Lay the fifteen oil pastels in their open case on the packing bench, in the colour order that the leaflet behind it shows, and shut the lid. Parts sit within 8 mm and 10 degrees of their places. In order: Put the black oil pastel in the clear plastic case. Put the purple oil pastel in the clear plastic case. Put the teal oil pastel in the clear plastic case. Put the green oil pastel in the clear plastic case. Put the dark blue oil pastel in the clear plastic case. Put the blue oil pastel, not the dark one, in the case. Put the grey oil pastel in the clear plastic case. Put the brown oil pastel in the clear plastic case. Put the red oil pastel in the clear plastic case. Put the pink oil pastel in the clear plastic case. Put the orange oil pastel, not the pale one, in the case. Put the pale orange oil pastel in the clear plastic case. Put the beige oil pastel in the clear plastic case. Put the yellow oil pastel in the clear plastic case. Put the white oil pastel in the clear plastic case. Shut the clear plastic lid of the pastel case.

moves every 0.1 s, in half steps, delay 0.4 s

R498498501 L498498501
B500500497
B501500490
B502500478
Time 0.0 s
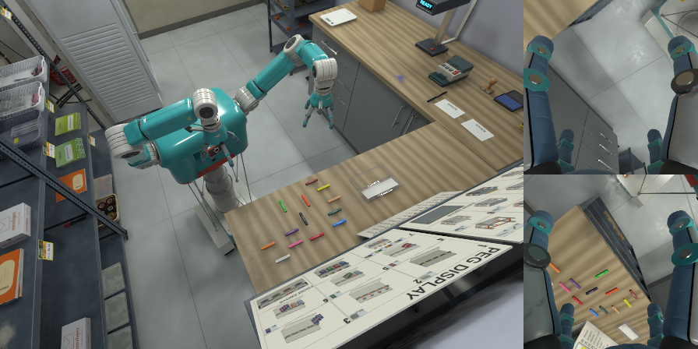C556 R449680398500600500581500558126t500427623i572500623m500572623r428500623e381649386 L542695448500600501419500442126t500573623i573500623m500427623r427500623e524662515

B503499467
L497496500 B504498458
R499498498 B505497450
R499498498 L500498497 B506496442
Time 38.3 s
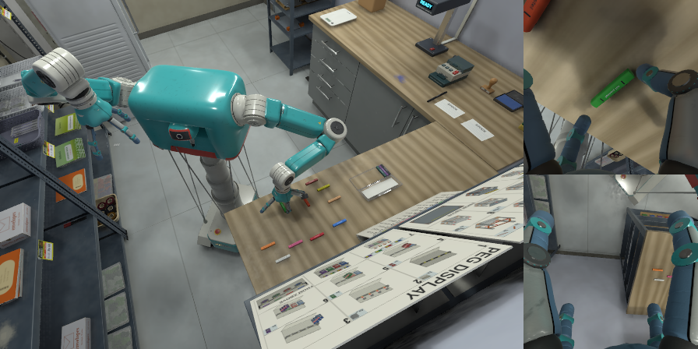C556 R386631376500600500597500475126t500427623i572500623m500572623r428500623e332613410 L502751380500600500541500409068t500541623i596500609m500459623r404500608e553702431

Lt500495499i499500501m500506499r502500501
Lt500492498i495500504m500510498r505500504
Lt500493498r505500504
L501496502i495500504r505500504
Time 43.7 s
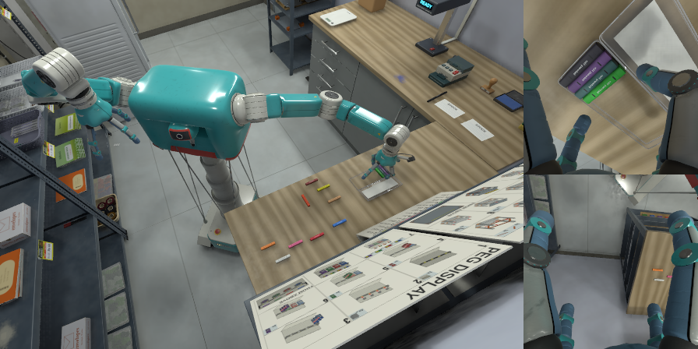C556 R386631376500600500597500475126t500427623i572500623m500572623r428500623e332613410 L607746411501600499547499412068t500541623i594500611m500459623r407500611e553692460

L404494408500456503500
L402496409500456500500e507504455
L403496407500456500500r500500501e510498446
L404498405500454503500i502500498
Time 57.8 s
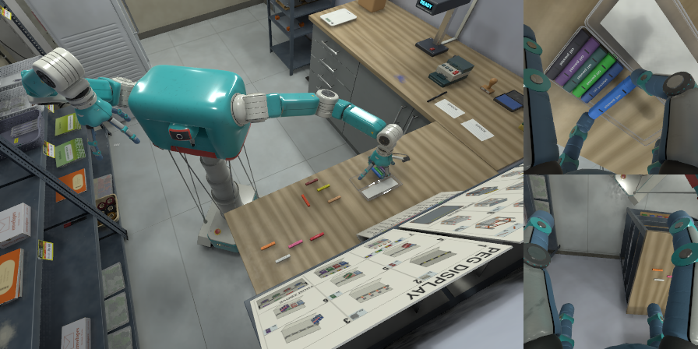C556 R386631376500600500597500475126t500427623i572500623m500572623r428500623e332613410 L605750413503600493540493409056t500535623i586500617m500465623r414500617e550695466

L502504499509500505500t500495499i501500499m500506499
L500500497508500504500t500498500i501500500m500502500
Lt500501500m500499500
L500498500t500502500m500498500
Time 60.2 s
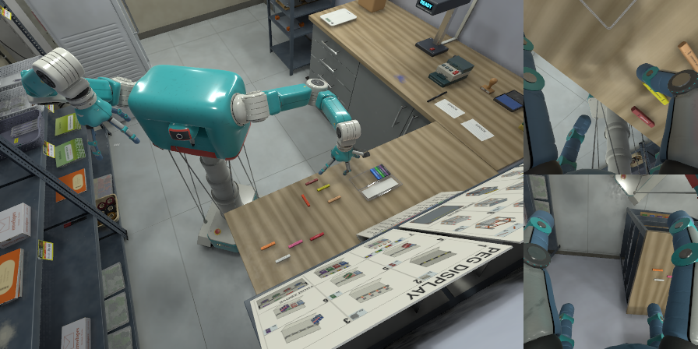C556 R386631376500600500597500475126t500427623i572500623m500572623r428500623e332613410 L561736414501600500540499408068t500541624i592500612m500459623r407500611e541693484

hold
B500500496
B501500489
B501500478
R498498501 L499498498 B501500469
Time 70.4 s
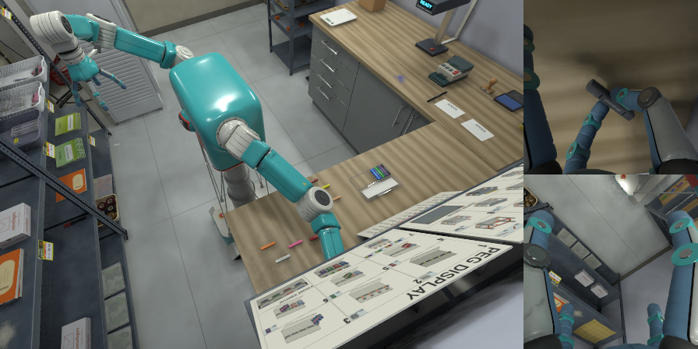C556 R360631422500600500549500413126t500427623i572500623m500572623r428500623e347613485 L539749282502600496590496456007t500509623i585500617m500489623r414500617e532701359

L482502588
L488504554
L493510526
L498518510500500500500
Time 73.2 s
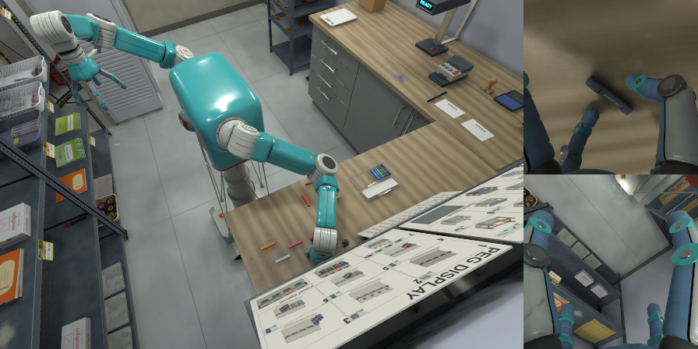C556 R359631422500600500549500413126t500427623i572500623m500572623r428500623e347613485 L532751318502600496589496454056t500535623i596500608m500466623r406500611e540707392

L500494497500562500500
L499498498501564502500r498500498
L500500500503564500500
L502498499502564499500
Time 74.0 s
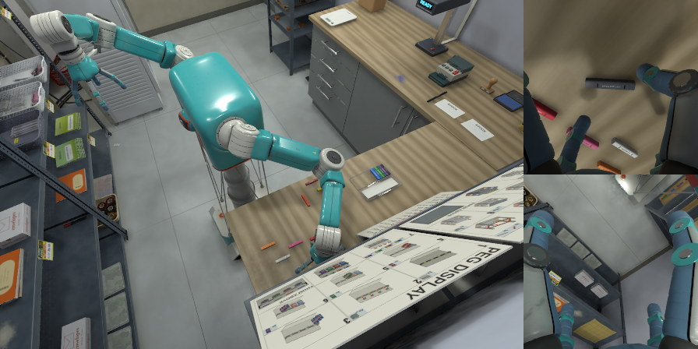C556 R360631422500600500549500413126t500427623i572500623m500572623r428500623e347613485 L532746318499600498530498404069t500541623i596500608m500459623r407500611e545697390

L500498500502556499500e502496499
L500498500500544500500r498500498e496510498
L499498498500528500500r498500498e494516499
L500498500499512498500r498500498
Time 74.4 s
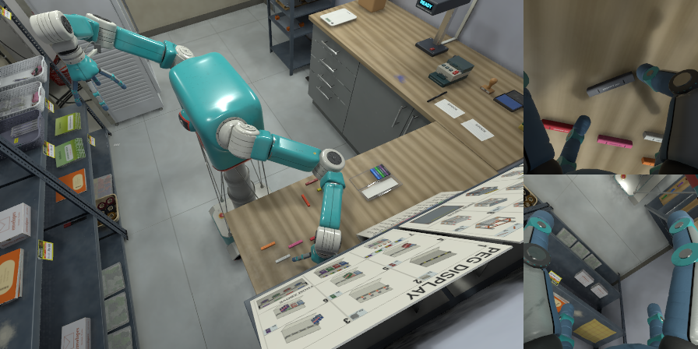C556 R359631422500600500549500413126t500427623i572500623m500572623r428500623e347613485 L532746318499600499482499402069t500541623i596500608m500459623r408500612e545697390

L500498500500504500500
hold
L500498500500500500500r496500497
hold
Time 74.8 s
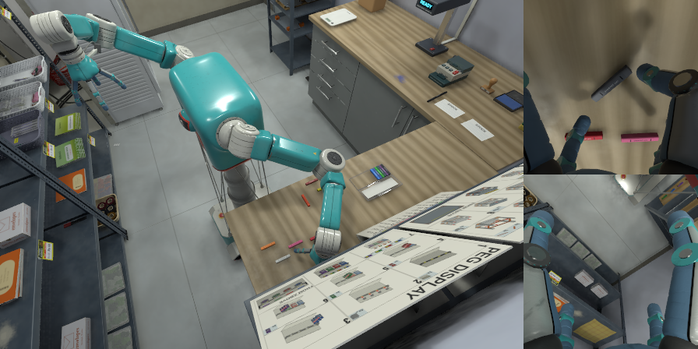C556 R359631422500600500549500413126t500427623i572500623m500572623r428500623e347613485 L532746318500600500456500410069t500541623i596500608m500459623r409500613e544699389

L501508502
L501522504500498500500r497500497
L500530503r497500497
L501530502500498500500t500498500m500502500r497500497
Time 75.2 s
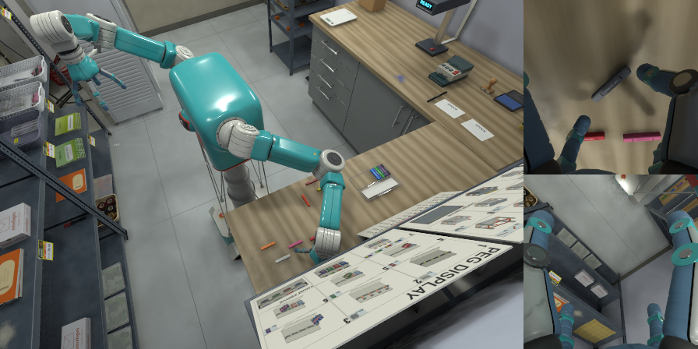C556 R360631422500600500549500413126t500427623i572500623m500572623r428500623e347613485 L532746318500600500455500411069t500541623i596500608m500459623r409500613e544699389

L501520502t500495500m500505500
L498510501
Lt500495500m500505500
L500500500t500499500m500502500
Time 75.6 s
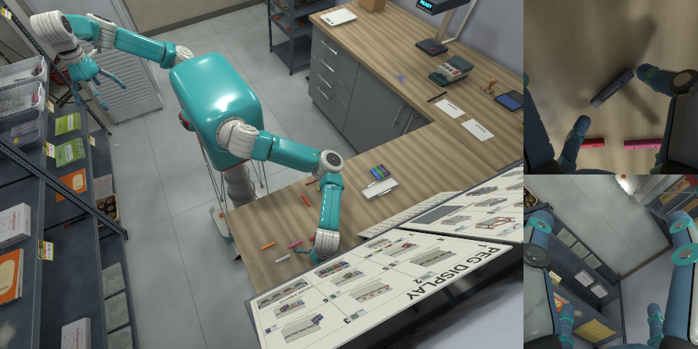C556 R360631422500600500549500413126t500427623i572500623m500572623r428500623e347613485 L532751318500600500456500410069t500541623i596500608m500459623r407500612e543702390

Lt500495499i499500501m500507499r498500498
Lt500493498i497500503m500509498r501500501
L500496500i495500504m500509498r503500502
L500474500i495500504m500509498r504500503
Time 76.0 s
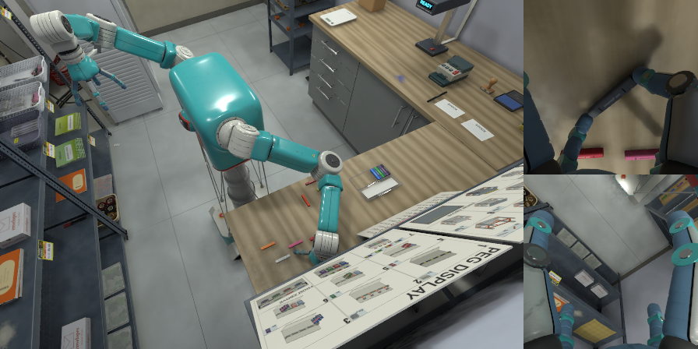C556 R359631422500600500549500413126t500427623i572500623m500572623r428500623e347613485 L532754318500600500456500410059t500536623i596500608m500464623r407500611e543702390

L497448500t500494499i495500504
L483448501i495500504r505500504e505486493
L463466502i494500504r505500503e498500491
L433476501
L409470500i494500504r501500501
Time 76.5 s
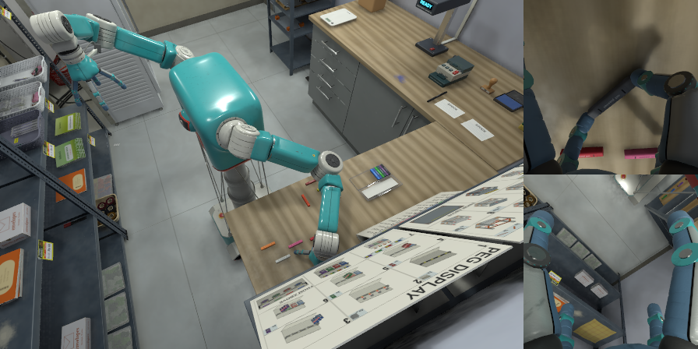C556 R360631422500600500549500413126t500427623i572500623m500572623r428500623e347613485 L532750318500600500456500410056t500534623i591500612m500465623r411500614e544700390

L399460500i495500503r503500501
L404456503i495500503
L424468503i496500502r501500500
L452486501r503500501
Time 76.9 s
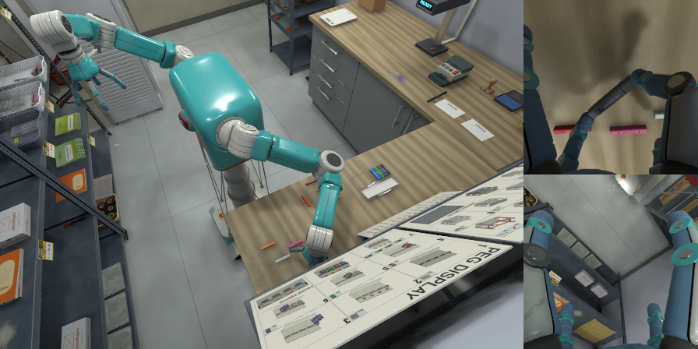C556 R360631422500600500549500413126t500427623i572500623m500572623r428500623e347613485 L521743318500600500456500410056t500534623i585500616m500465623r416500618e543700386

L477496501
hold
hold
hold
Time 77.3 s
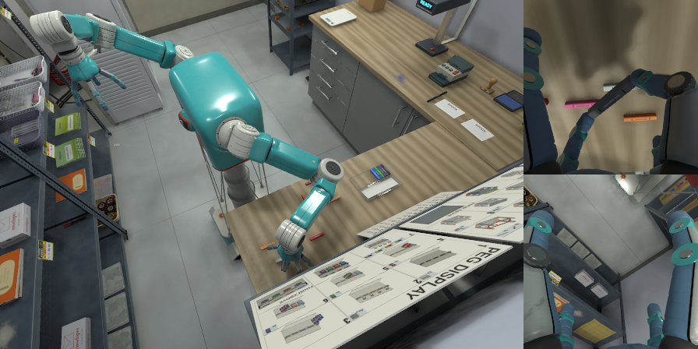C556 R359631422500600500549500413126t500427623i572500623m500572623r428500623e347613485 L503736319500600499456500410056t500534623i580500619m500465623r418500618e541700378

hold
B500500501
B499500507
B498500516
B498500527
B497501537
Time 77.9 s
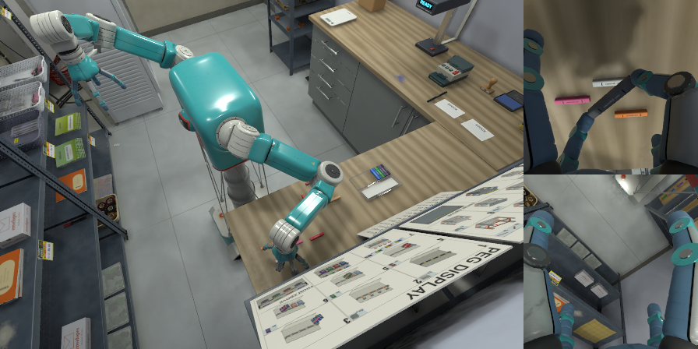C556 R359631422500600500549500413126t500427623i572500623m500572623r428500623e347613485 L501736319500600500456500410056t500534623i580500620m500465623r421500620e541700377

R502498499 L501498502 B496501545
L501498502 B495502555
B494503562
B494504569
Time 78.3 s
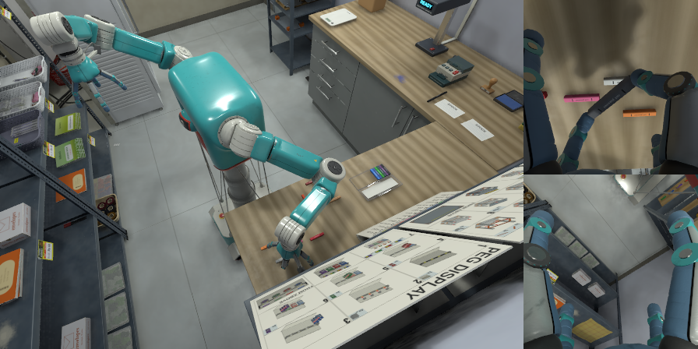C556 R362631420500600500553500415126t500427623i572500623m500572623r428500623e346613480 L509736323500600500461500408056t500534623i580500620m500465623r421500620e547700385

R502498499 L503498500 B493505576
L502498499 B493506582
B492506587
B492508590
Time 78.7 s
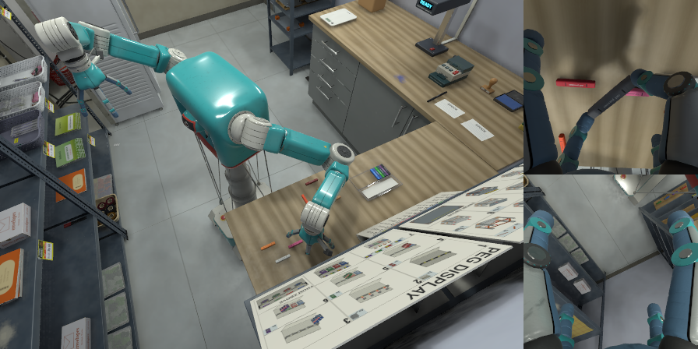C556 R370631411500600500565500424126t500427623i572500623m500572623r428500623e346613467 L530736338500600500475500403056t500534623i580500620m500465623r421500620e559700406

B492510593
L502500499500498500500 B493511595
L501498502 B494512596
B495513593
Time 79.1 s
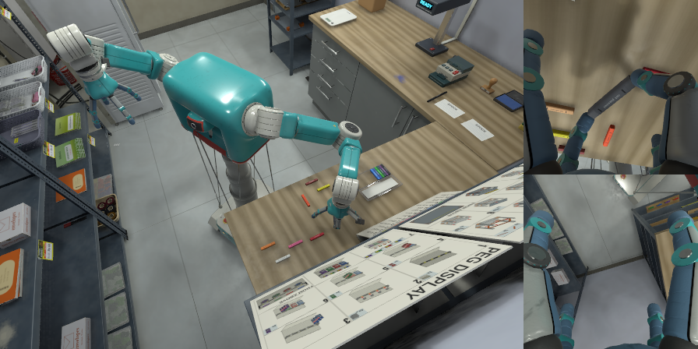C556 R384631400500600500580500440126t500427623i572500623m500572623r428500623e348613450 L556736362500600500496500400056t500534623i580500620m500465623r421500620e569700436

B496515587
B496515581
L500498497 B495516575
B495517567
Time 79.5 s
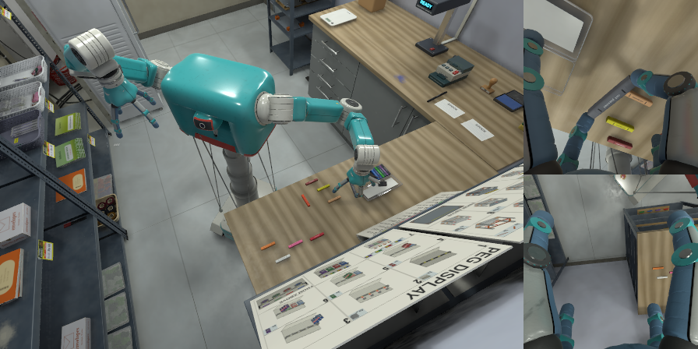C556 R402631392500600500592500460126t500427623i572500623m500572623r428500623e355613432 L578736396500600500520500402056t500534623i580500620m500465623r421500620e573700470

L499498498 B496519558
B497520550
B497520537
L497496500500502500500 B497520525
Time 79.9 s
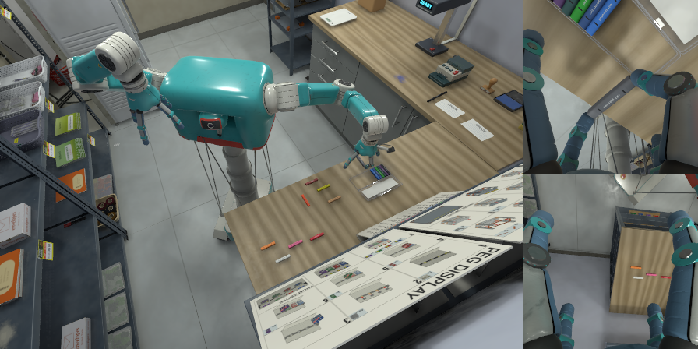C556 R418631387500600500598500479126t500427623i572500623m500572623r428500623e363613417 L589736427500600500540500408056t500534623i580500620m500465623r421500620e570700497

L497496500 B497521516
R498498501
R500498500
L500498500
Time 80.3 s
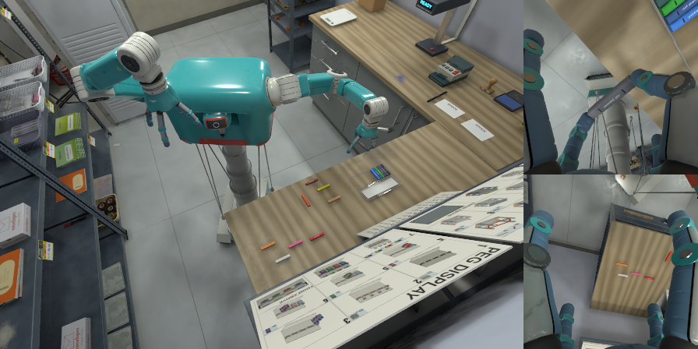C556 R429631385500600500600500492126t500427623i572500623m500572623r428500623e369613409 L593736446500600500551500414056t500534623i580500620m500465623r421500620e566700511

hold
hold
hold
hold
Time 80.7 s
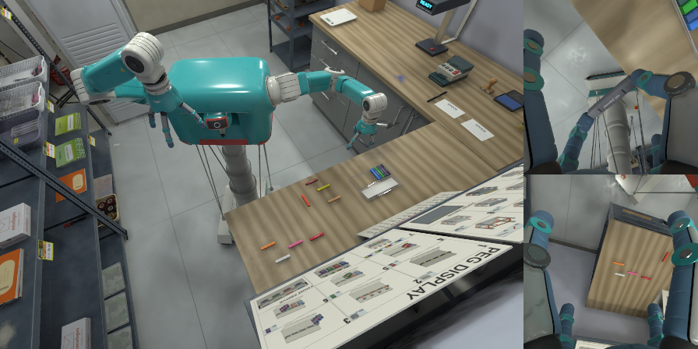C556 R430631384500600500600500494126t500427623i572500623m500572623r428500623e370613408 L593736448500600500552500414056t500534623i580500620m500465623r421500620e566700513

hold
hold
hold
L503500487 B500500500
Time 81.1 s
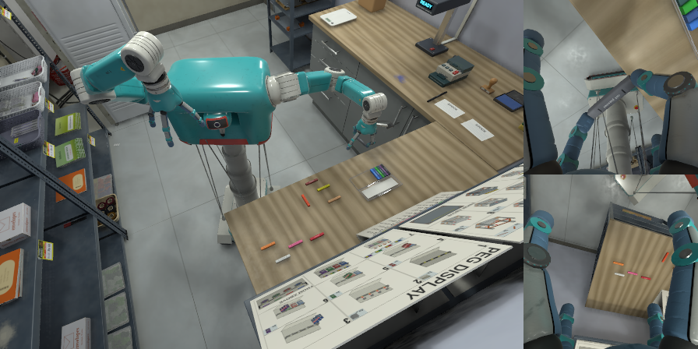C556 R430631385500600500600500494126t500427623i572500623m500572623r428500623e370613408 L593736448500600500552500414056t500534623i580500620m500465623r421500620e566700513

L507506474499502498500
L512512446497506497500
L518516428496508498500e543484452
L524520416496508498500e549480439
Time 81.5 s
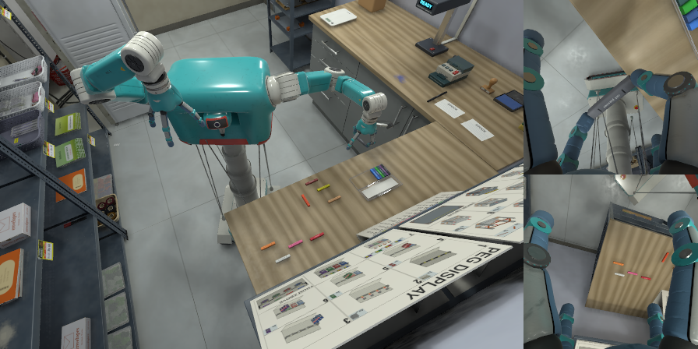C556 R430631385500600500600500494126t500427623i572500623m500572623r428500623e370613408 L593736448500600500552500414056t500534623i580500620m500465623r421500620e566700511

L525524407496508498500
L522522407493508498500
L519518417495508497500
L514512442496506498500
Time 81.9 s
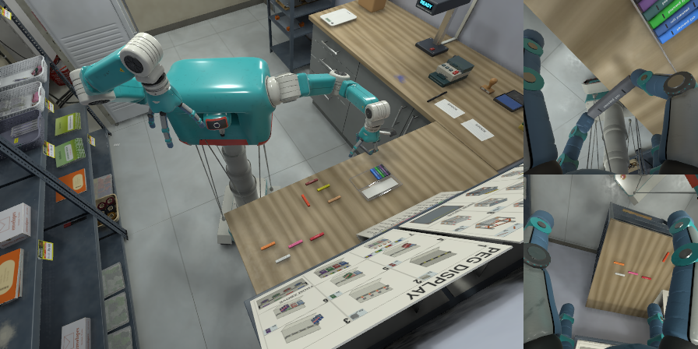C556 R429631385500600500600500494126t500427623i572500623m500572623r428500623e370613408 L597739435501600498548498412056t500534623i580500620m500465623r421500620e574698501

L509508464
L504502483497502500500
hold
hold
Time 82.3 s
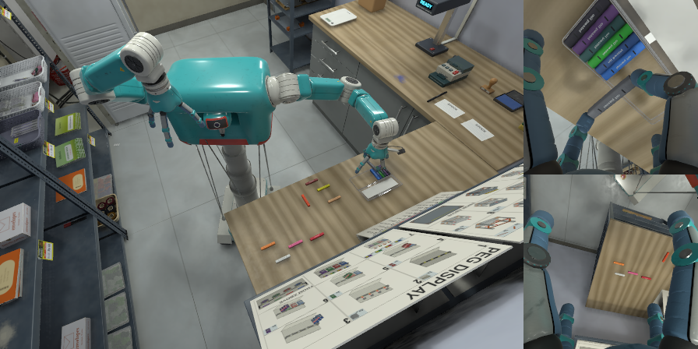C556 R429631385500600500600500494126t500427623i572500623m500572623r428500623e370613408 L601744416503600495543494410056t500534623i580500620m500465623r421500620e580699487

L498498501
L500502500
L500514500
L502526499500502500500
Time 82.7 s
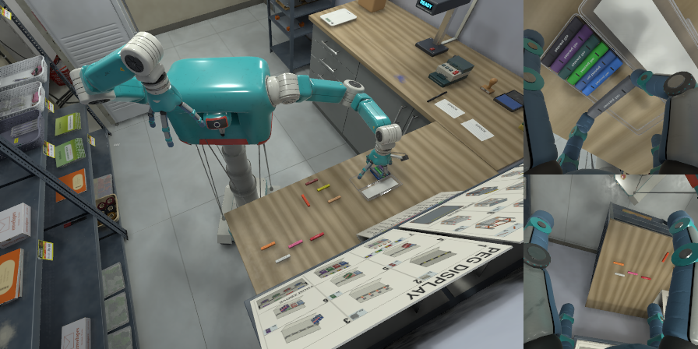C556 R430631385500600500600500494126t500427623i572500623m500572623r428500623e370612408 L602745413503600494542493409056t500534623i580500620m500465623r421500620e581700486

L502526499
L501518502
L501508504
L499502506503500500500
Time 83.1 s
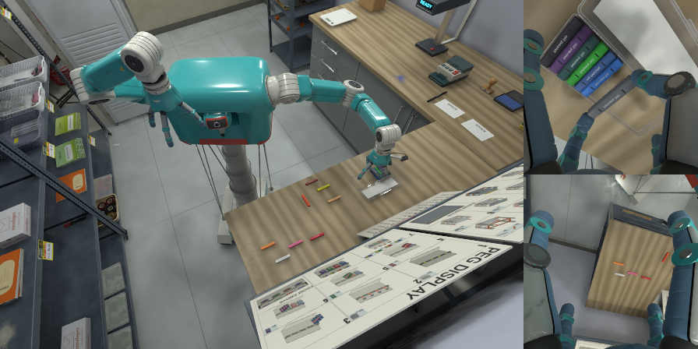C556 R430631385500600500600500494126t500427623i572500623m500572623r428500623e370612408 L602747413503600494542493409056t500534623i580500620m500465623r421500620e580701485

L500502503507500502500
L500502500508500504500t500496499m500507499
L502500499507500502500t500499500m500502500
L502498499504500502500t500501500m500499500
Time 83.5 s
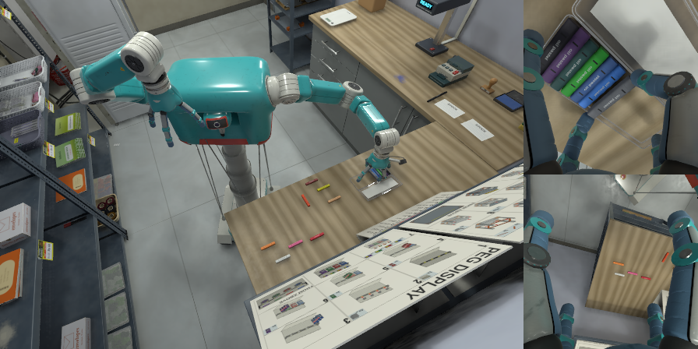C556 R430631385500600500600500494126t500427623i572500623m500572623r428500623e370612408 L602751413503600494541493409056t500534623i580500620m500465623r421500620e580702486

Lt500502500m500498500
Lt500503500m500497500
hold
Li505500497r495500498
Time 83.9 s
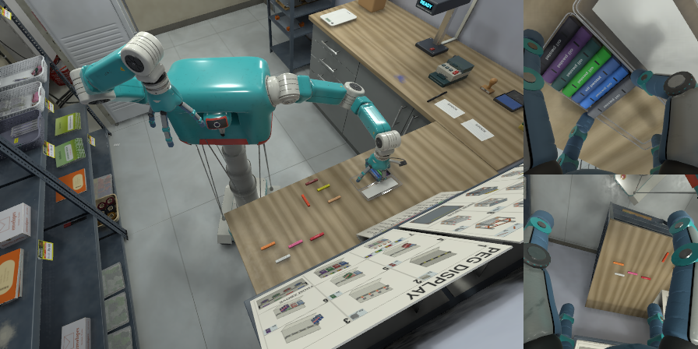C556 R430631385500600500600500494126t500427623i572500623m500572623r428500623e370612408 L602752413501600499541499409057t500535623i580500620m500465623r421500620e581701483

L498496501t500503500i510500494m500497500r489500494
L498486501i511500493r487500492
L496474501500502500500i509500494r490500492
L482468500500512500500i508500494r493500494
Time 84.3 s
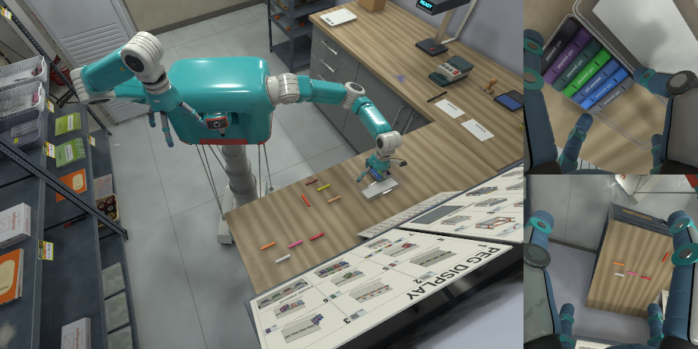C556 R430631385500600500600500494126t500427623i572500623m500572623r428500623e370612408 L602752413500600499541499409062t500538623i580500620m500462623r421500620e581701483

L463468499500524500500i506500495m500499500
L441468497500540500500
L421470495500554500500r498500499e501494504
L410480494500562500500
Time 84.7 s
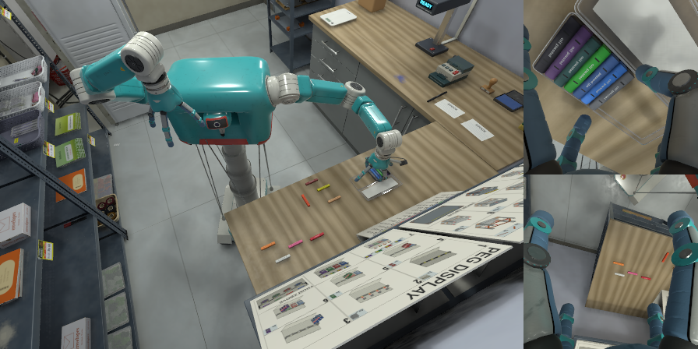C556 R430631385500600500600500494126t500427623i572500623m500572623r428500623e370612408 L602748413500600499540499408067t500540623i591500613m500460623r408500612e582699483

L404488493500564500500
L403494492500564500500i501500500
L403498492501566502500
L406502492501564502500
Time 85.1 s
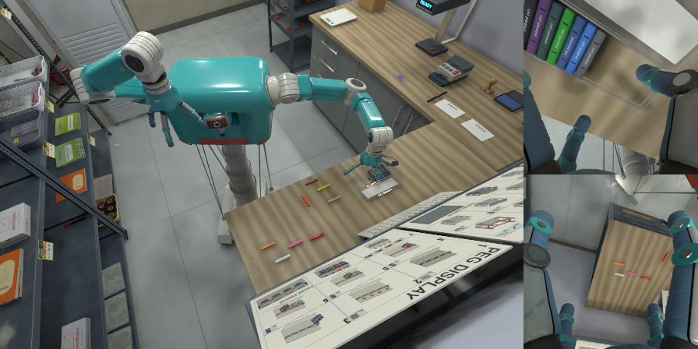C556 R430631385500600500600500494126t500427623i572500623m500572623r428500623e370613408 L587743412501600499508499400068t500541623i595500609m500459623r404500609e582697484

L404508493500564500500
L404510493500564500500
L404510493501564502500
L411510493500560503500e503508438
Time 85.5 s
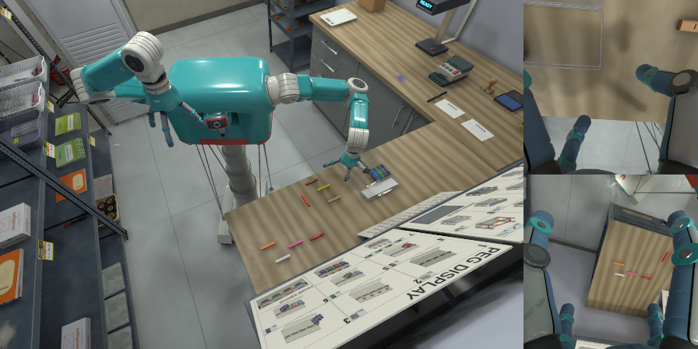C556 R430631385500600500600500494126t500427623i572500623m500572623r428500623e370613408 L566742411500600500460500408068t500541623i597500608m500459623r404500609e584695480

L421510495498552501500e499518442
L441508497500538500500
L465504498500524500500
L483500498500512503500
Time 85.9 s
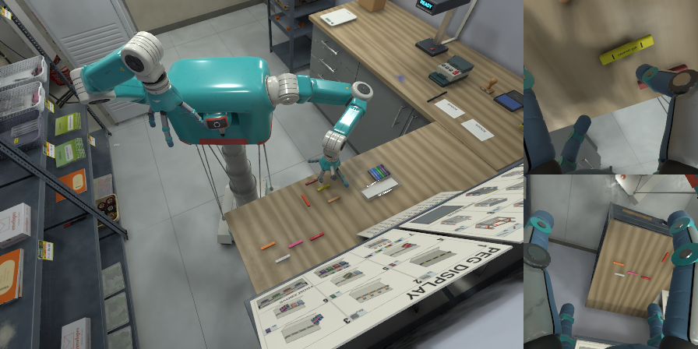C556 R430631385500600500600500494126t500427623i572500623m500572623r428500623e370613408 L546745410501600500422501437068t500541623i596500608m500459623r404500609e586695468

hold
L500498503500500500500
hold
hold
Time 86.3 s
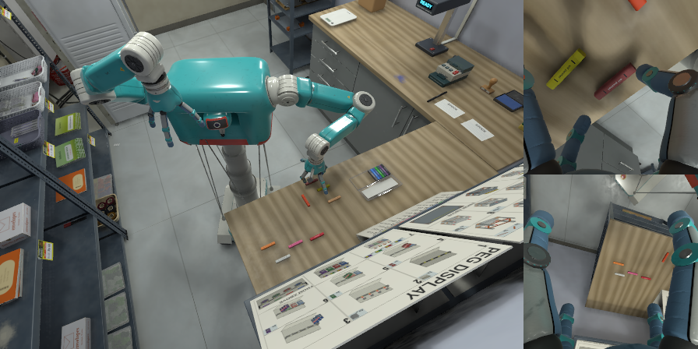C556 R430631385500600500600500494126t500427623i572500623m500572623r428500623e370613408 L535746409501600500409501459068t500541623i596500608m500459623r404500609e585697460

L502510499
L502524499
L503530500
L501526502t500496500m500504500
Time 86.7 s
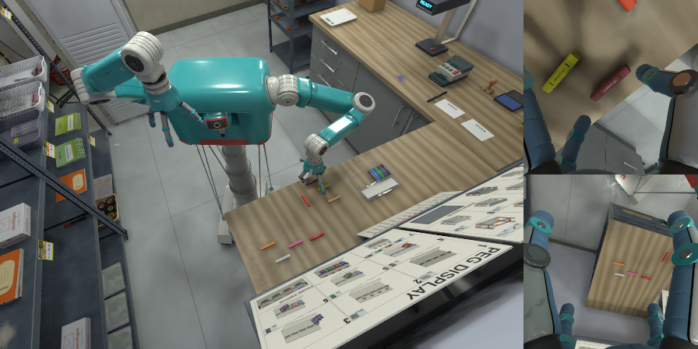C556 R430631385500600500600500494126t500427623i572500623m500572623r428500623e370613408 L535746409500600500408500460068t500541623i596500608m500459623r404500609e585697460

L498518501t500495500m500505500
L500508500t500495500
Lt500496500m500505500
Lt500497499i499500501m500505499
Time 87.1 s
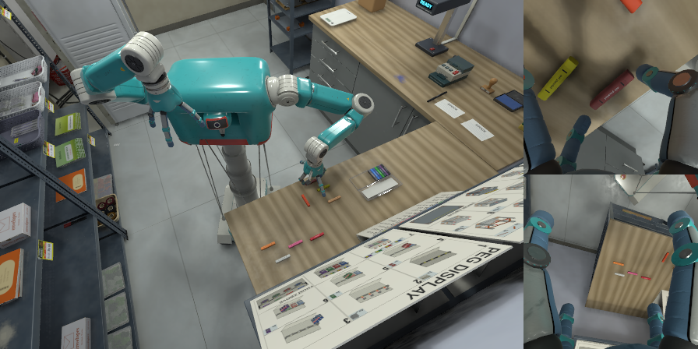C556 R430631385500600500600500494126t500427623i572500623m500572623r428500623e370613408 L535752409500600500408500460068t500540623i596500608m500459623r404500609e584700462

Lt500494499i496500503m500509498r503500503
Li495500504r505500504
Lt500494499i495500504r505500505
L501484502500498500500t500494499i495500504m500509499r505500504
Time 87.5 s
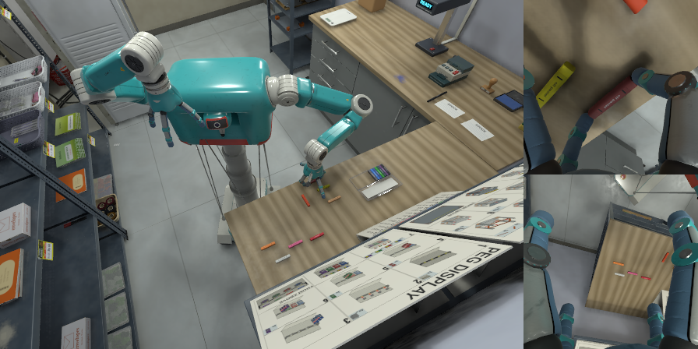C556 R430631385500600500600500494126t500427623i572500623m500572623r428500623e370613408 L535754409500600500408500460058t500535623i596500608m500464623r404500609e584700462

L504470502500496500500i495500504r505500504
L517462502498488501500i494500504m500509498
L534460503500476503500i494500504
L559462506500460503500
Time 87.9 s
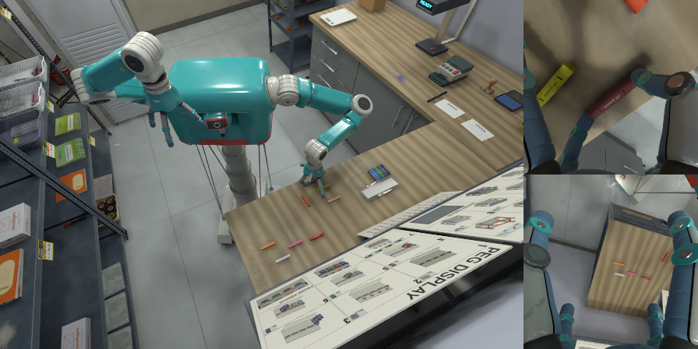C556 R430631385500600500600500494126t500427623i572500623m500572623r428500623e370613408 L535753409500600500409500459056t500534623i591500613m500465623r409500613e584700462

L578466506498446501500i495500503m500508498e498486561
L589476507498438501500
L590486506498436501500
L590494506498436501500
